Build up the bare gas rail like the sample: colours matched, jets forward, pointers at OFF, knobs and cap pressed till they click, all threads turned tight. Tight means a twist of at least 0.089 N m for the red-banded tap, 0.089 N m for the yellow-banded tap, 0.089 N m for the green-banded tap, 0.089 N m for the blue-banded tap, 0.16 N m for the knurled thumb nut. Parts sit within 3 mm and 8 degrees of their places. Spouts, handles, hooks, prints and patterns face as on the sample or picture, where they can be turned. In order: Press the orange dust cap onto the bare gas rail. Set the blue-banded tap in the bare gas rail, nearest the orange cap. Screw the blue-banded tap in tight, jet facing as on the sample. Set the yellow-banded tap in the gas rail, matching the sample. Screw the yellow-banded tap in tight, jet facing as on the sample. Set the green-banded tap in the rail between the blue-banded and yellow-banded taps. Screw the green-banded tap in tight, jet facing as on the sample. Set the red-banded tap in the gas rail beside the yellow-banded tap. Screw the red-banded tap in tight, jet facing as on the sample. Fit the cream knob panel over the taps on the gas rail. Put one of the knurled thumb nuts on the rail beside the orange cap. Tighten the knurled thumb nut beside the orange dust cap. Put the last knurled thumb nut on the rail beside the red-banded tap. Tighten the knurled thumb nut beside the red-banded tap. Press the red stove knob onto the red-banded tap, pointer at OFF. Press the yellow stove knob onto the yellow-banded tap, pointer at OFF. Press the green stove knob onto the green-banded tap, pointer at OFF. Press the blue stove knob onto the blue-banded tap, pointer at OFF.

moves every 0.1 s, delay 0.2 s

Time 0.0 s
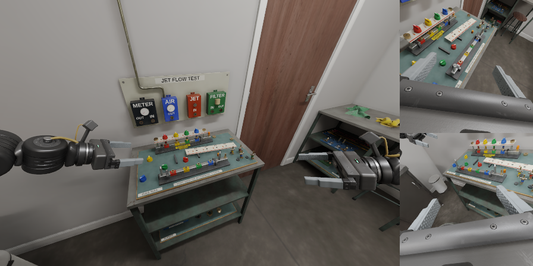C534 R577581323416538540546510588110e651589244 L438584344566549557566499425110e352580271

hold
R500498500 L500498500
R500492500e500492500 L500492500e500492500
R500485500e500484500 L500485500e500485500
R500478500e500478500 L500478500e500478500
R500473499e501476502 L499473499e500475501
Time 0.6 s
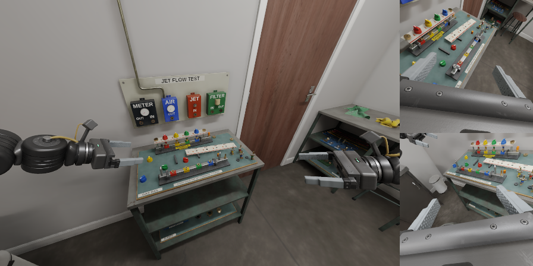C534 R577581323416538540546510588110e651589244 L438584344566549557566499425110e352581271

R500474499e501477502 L500474500e500476501
R500478500e500479501 L500478500e500478501
R500480500e500479500 L500480500e500480500
R500480500e500479500 L500479500e500480500
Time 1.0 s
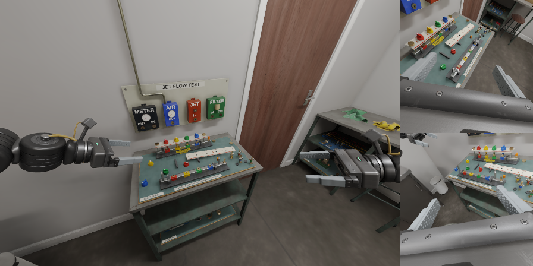C534 R577579323416538540546510588110e651588244 L438582344566549558566499425110e352579272

R500480500e500480500 L500480500e500480500
R500480500e500480500 L500480500e500480500
R500481500e500481500 L500481500e500481499
R500480500e500480500 L500480500e500480500
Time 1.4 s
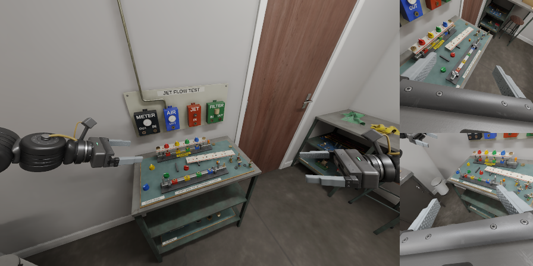C534 R577579323416538540546510588110e651589244 L438582344566549557566499425110e352580272

R500480500e500480500 L500480500e500480499
R500485500e499482498 L500485499e500483498
R499492500e499489497 L500492499e500490497
hold
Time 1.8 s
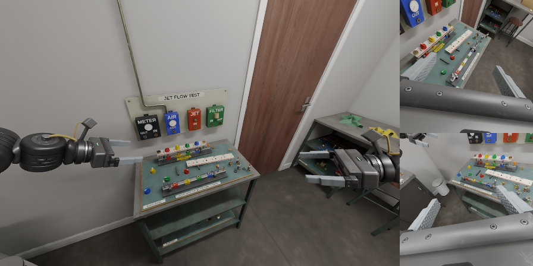C534 R577580323416538539546510588110e651588244 L438583344566549557566499425110e352579272

hold
hold
hold
hold
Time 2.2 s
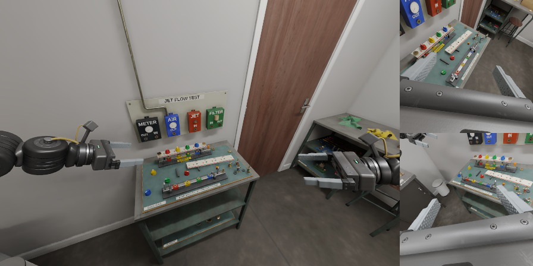C534 R577582323416538540546510588110e651589244 L438585344566549557566499425110e352581271

B504500506
B512500518
B522501535
L497502504 B531501550
R497501505 B538502561
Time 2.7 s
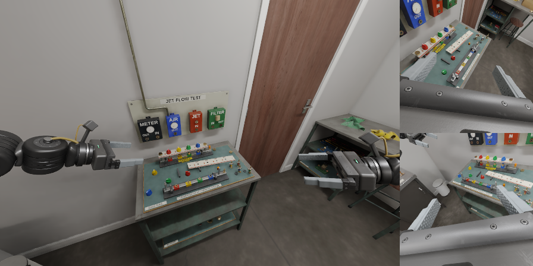C533 R577581323416538540546510588110e650589245 L438584344566549558566499425110e351581272

B543503568
R498499500 L498500499 B547503575
R498499500 B548503575
B546503572
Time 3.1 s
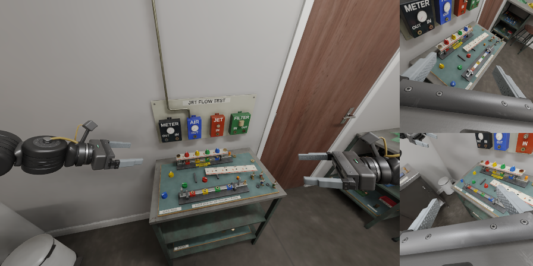C534 R577582323416538540546510588110e650589244 L438585344566549557566499425110e351581271

B542503568
B536502557
R500499497 B528501542
L502498497 B519501528
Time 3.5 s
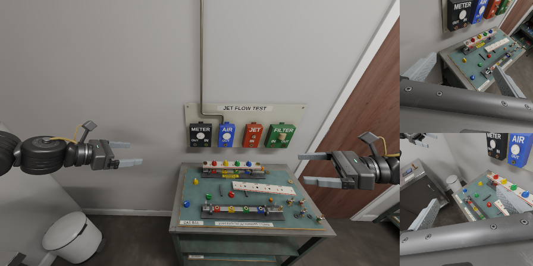C534 R576582323416538539546510588110e651588243 L437585344566549557566499425110e351581270

R503499496 B509501514
R503499496 L503498498
hold
hold
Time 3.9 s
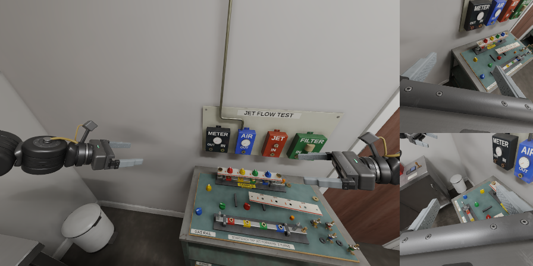C534 R577582323416538539546510588110e651588243 L438585344566549557566499425110e352581270

hold
hold
hold
hold
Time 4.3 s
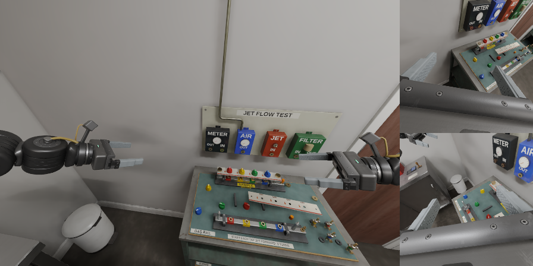C534 R577581323416538540546510588110e650589244 L438584344566549558566499425110e351581272

hold
R501508500498500501460 B500500500
R502518500495499502460
R502525500489498503460
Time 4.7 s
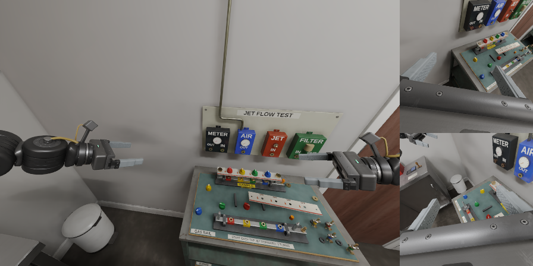C534 R577581323416538540546510588110e651589244 L438584344566549557566499425110e351581271

R503526499484498503460
R503526498482497502460
R503525497481496500462
R503524498482496497500
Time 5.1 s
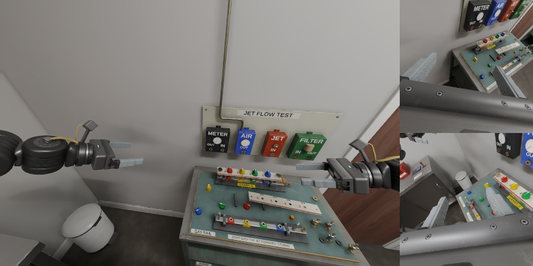C534 R577589323414539534544521587074e651589243 L438584344566549557566499425110e352581271

R503524498482497494500
R504525498484498491500
R504525498485498489500
R505525499486499487500
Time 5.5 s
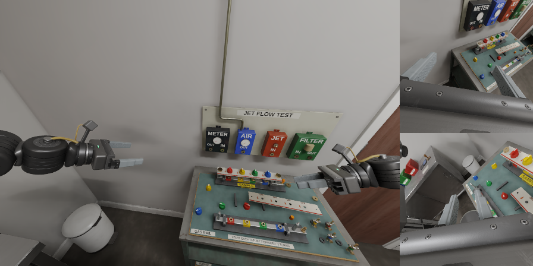C534 R579600322414548516540545580032e653579249 L438584344566549557566499425110e352581271

R505525499486500485500
R506525499488502483500
R506525499489503481500
R507525499491505479500
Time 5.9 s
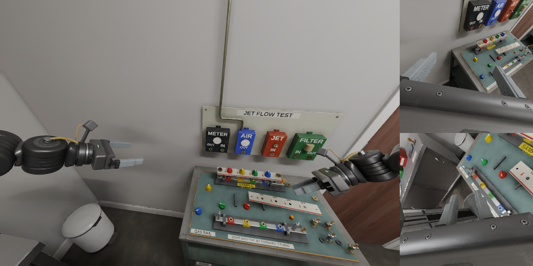C534 R581611321424565503548553570032e654565258 L438584344566549558566499425110e351581271

R507525500492507478500
R508525501494509478500
R508524501495510477500e485473531
R508524501496512476500
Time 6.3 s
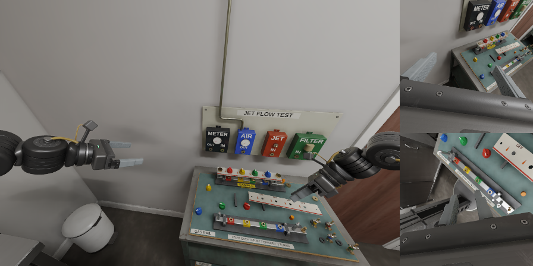C534 R584622321445584497566546559032e651550269 L438584344566549558566499425110e352581271

R508524501497514476500
R509525502499516476500
R509526502500516477500
R507524501501512484500
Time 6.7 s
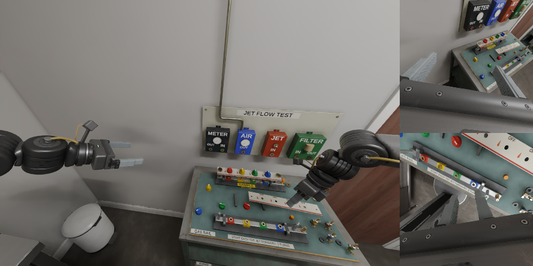C534 R587632321475597497587524544032e644539283 L438584344566549558566499425110e351581271

R505521500501508491500
R504513499500504496500
hold
hold
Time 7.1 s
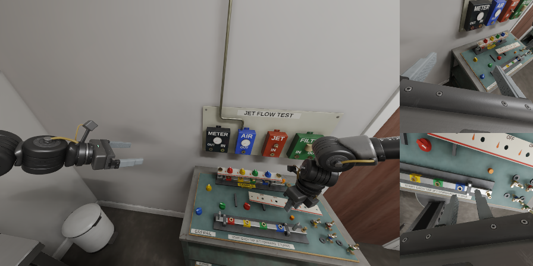C534 R590642322499600500596501527032e634535297 L438585344566549557566499425110e352581271

hold
hold
hold
R503508501e498501503
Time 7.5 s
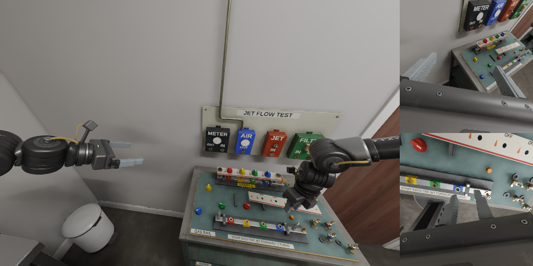C534 R590643322500600500597500526032e633535299 L438584344566549557566499425110e352581271

R508517503500503500500e496503506
R518530507500512500500e498509506
R528539511500521500500e499514506
R534545513500526500500e502520505
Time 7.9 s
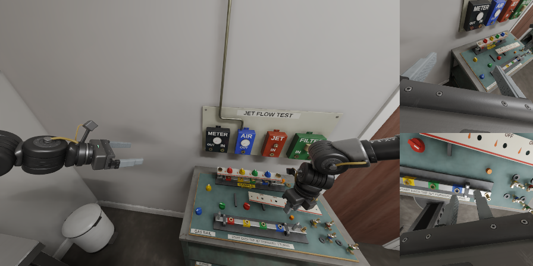C534 R591645322500600500597500526032e632536300 L438584344566549557566499425110e352581271

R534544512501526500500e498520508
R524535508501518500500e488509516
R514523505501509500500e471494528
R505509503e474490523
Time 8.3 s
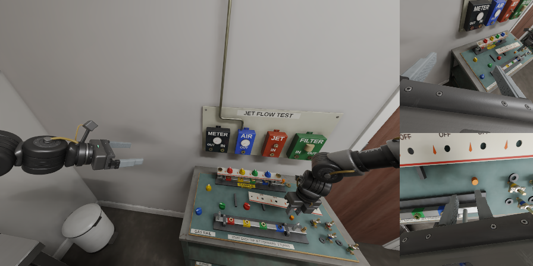C534 R604663327500600499600500493032e631543303 L438585344566549557566499425110e351581271

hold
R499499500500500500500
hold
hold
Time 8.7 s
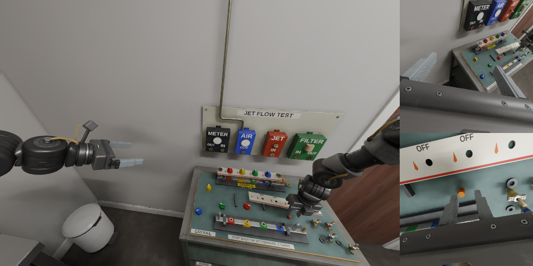C534 R608669328500600500599500485032e624541311 L438585344566549557566499425110e352581271

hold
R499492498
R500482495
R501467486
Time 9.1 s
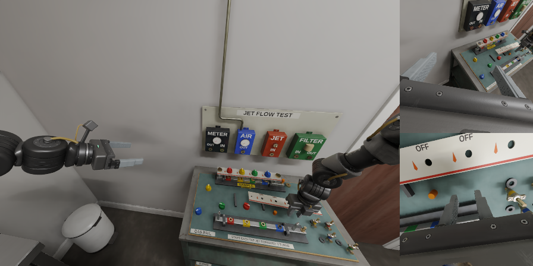C534 R607669328500600500599500485032e622541311 L438584344566549557566499425110e351581271

R502456476
R502449469
R502447467
R502452470e507459461
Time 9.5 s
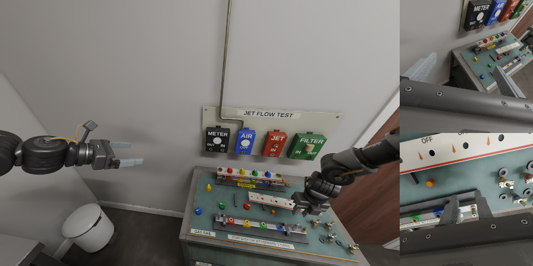C534 R608657323500600500599500485032e627531303 L438585344566549557566499425110e351581271

R502460475
R501476484
R500490492
R501499497
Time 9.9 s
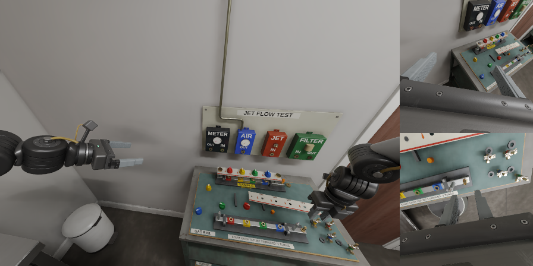C534 R609638311500600501599500485032e631515288 L438584344566549557566499425110e352581271

hold
hold
hold
hold
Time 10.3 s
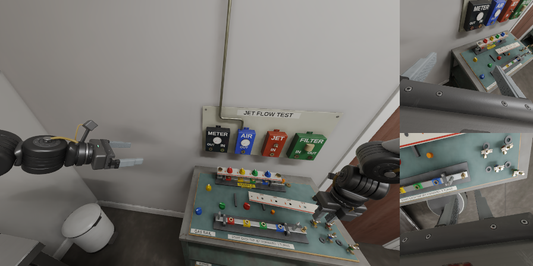C534 R609635309500600500599500485032e631512285 L438584344566549557566499425110e351581271

hold
R502500499500501500500
R505499498501503500500
R507498497501505500500
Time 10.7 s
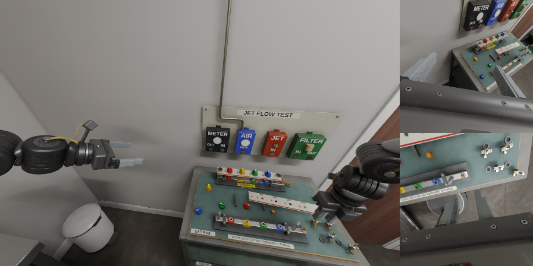C534 R609635309500600500599500485032e631512285 L438584344566549557566499425110e352581271

R508497496501506499500e507500489
R510497495501507499500e509501486
R511497494501509500500e511502482
R512497493501510500500e512503480
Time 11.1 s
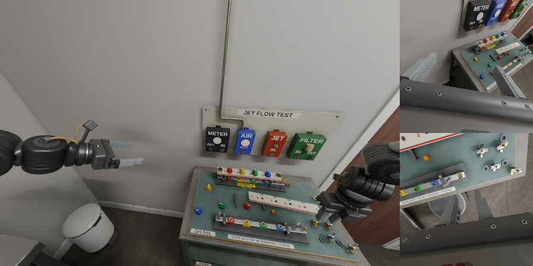C534 R611635308500600501598500479032e633512282 L438584344566549557566499425110e352581271

R512498491501511500500e513504478
R512499489501512501500e513506476
R511501488501514502500e514509474
R509502488501514502500e515512474
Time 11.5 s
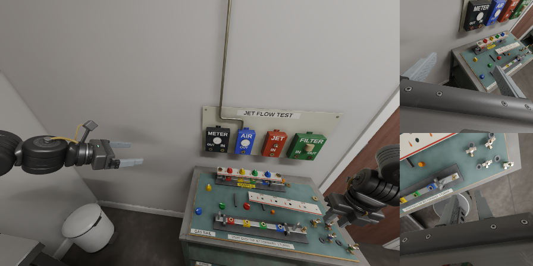C534 R616634305500600503594500466032e638514273 L438584344566549557566499425110e352581271

R506504487501514502500e515515475
R503507486500514503500e515518476
R500509487500514504500e515522476
R497510488499514505500e514525478
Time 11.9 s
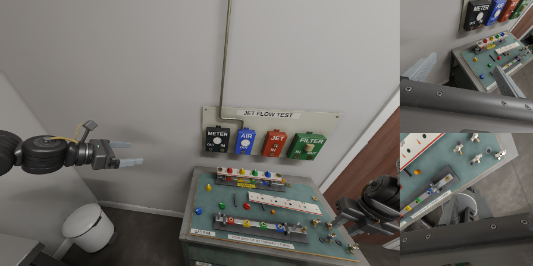C534 R620634300498600504585504448032e644518263 L438584344566549557566499425110e352581271

R493512489499514506500e513527480
R489513490498513506500e512530484
R485514492498511506500e511532487
R482514494498510506500e509533492
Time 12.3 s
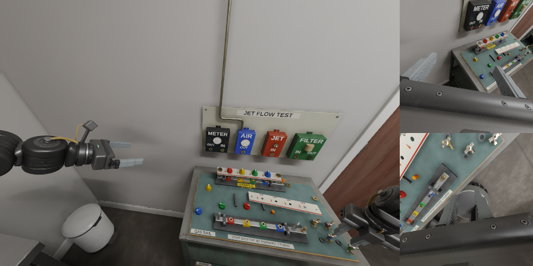C534 R619638296493600505574508434032e650528253 L438584344566549557566499425110e352581271

R480514496497509506500e508534496
R478513499497508506500e505534502
R476512501497506506500e503533506
R475510503497505505500e503531508
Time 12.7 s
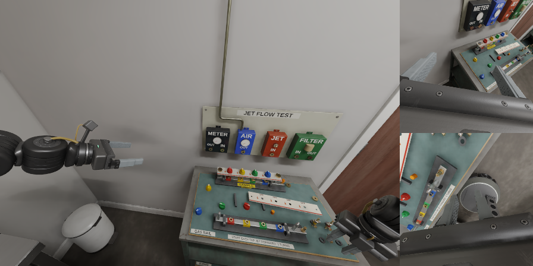C534 R612645292484599503560513421032e653542249 L438585344566549557566499425110e352581271

R476508505497504504500e500528514
R477507506497502502500e500526519
R478505507497501501500e497522522
R480502509497501501500
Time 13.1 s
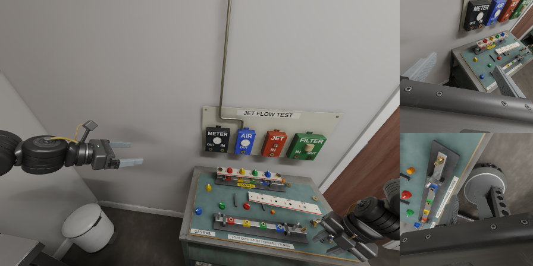C534 R602649294477597501553514416032e655554253 L438584344566549557566499425110e351581271

R482500510498500500500
R485499510498499498500e494511525 Le499500500
R488497511499499497500e494506527
R491495513499499496500e493501528
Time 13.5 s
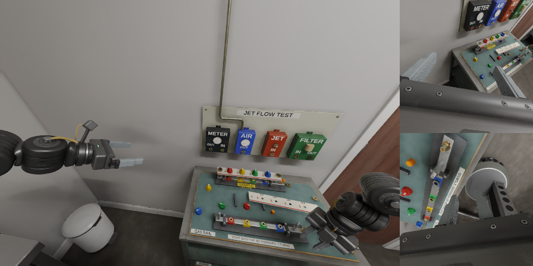C534 R594650297475597498552511415032e653562261 L438584344566549557566499425110e352581271

R494494513500499495500e493497526
R497493512500499494500e493495523
R498492512501499494500e493494521
R500491511501499494500e493492520
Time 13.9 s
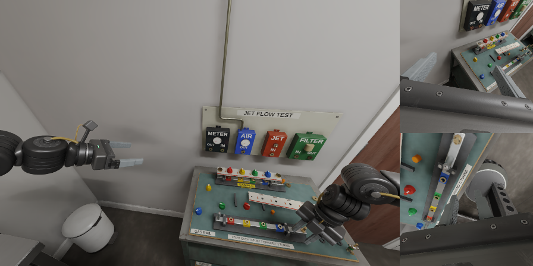C534 R590649302481598496554507416032e650563272 L438585344566549557566499425110e352581271

R502491511501499494500e493490518
R504491511501500494500e493490515
R505492510501500494500e493490514
R504492508502500495500e493489511
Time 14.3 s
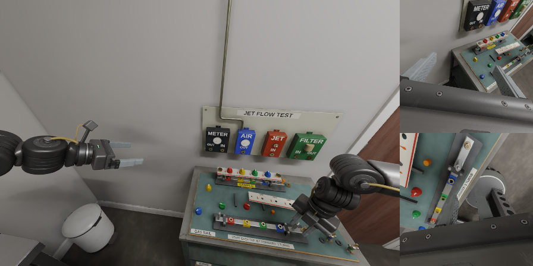C534 R590645306489599497555504417032e647560280 L438585344566549557566499425110e351581271

R504492507502500495500
R504493506501500496500
R503495505501500497500
R503496503
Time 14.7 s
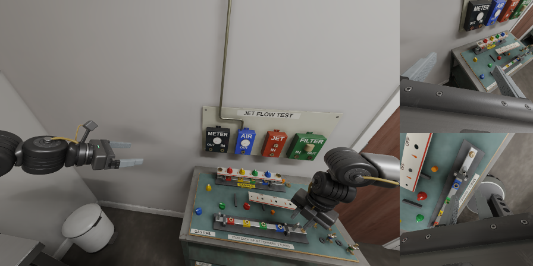C534 R591642310496600499555501417032e645556285 L438585344566549557566499425110e352581271

R502498502500500499500
R501499501500501499500
hold
hold
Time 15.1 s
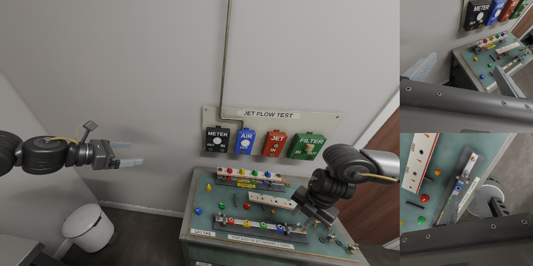C534 R593640311499600500555500417032e644555286 L438585344566549557566499425110e352581271

hold
R499508503501498500500e497499504
R498516509502494498494
R497524520506482493500
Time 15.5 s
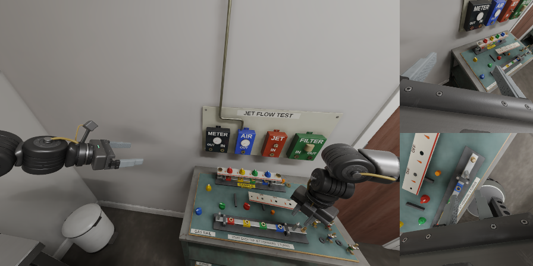C534 R593640312500600500555500416032e644555287 L438585344566549557566499425110e352581271

R495529529511470489500
R494531534515462487500
R492530535518460489500
R492530532518463492500
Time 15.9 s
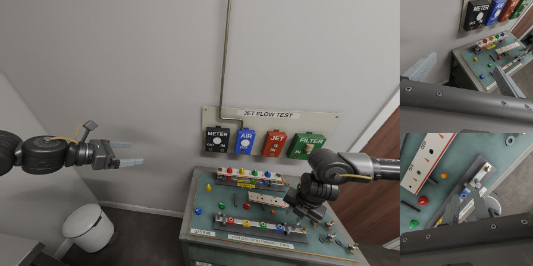C534 R592649319508599509572500431026e639557296 L438584344566549558566499425110e351581271

R493530529517467494500e509524488
R496527520512478496500
R499523511506490498500
R499514505
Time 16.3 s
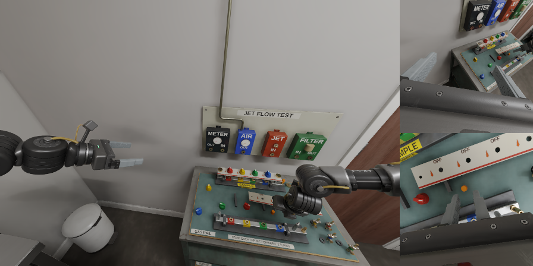C534 R588662332508593536597500476026e637567298 L438585344566549557566499425110e352581271

R499506502501499501500
hold
hold
R500506500501501500500
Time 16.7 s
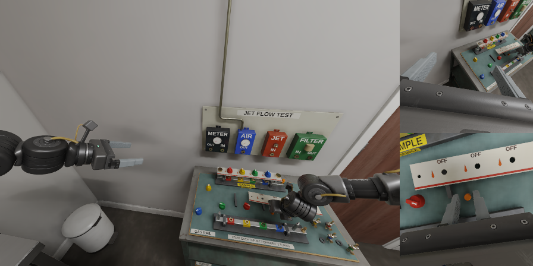C534 R588668335507591541599499485026e637571296 L438584344566549557566499425110e352581271

R500513500
R500516500
R500513500
R500509500
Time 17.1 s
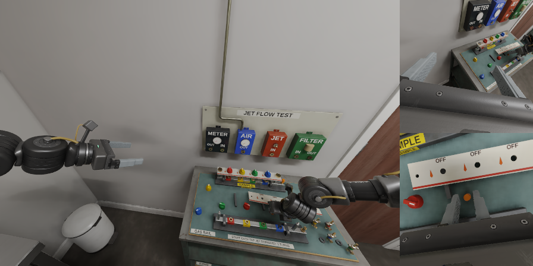C534 R588671335507590542599500485026e637573296 L438584344566549557566499425110e351581271

R500505499500500501483
hold
hold
R500500500
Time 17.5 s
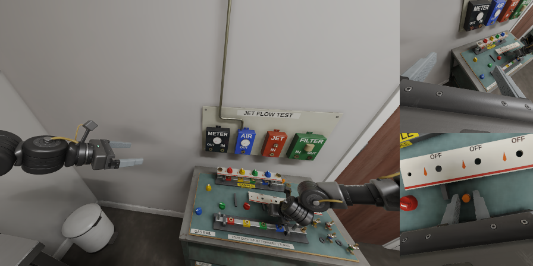C534 R588675335506591542599500485022e637575296 L438584344566549557566499425110e351581271

R500499500
R502492498
R505483495
R513471485500502500500
R522462474500503499500
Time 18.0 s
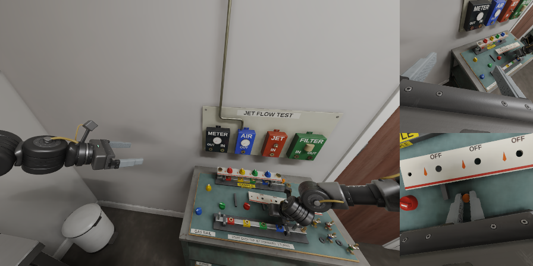C534 R588674335506591542599501485014e637574295 L438584344566549557566499425110e352581271

R528455468500504499500
R530454466500504500500
R528459467499504500500
R526469470499504500500
